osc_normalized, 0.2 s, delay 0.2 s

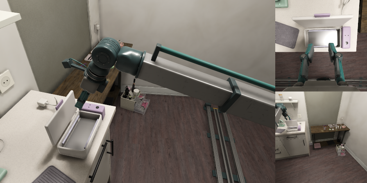R 1070 31 1148, 43 1 -90, 3 -100 0, 38. Base. Camera 817 466 1598, 10 -77 -64, -98 -19 8

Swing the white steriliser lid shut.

[0.237, -0.002, -0.037, 0.000, -0.028, 0.000, 1.00, 0.000, 0.000, 0.000]
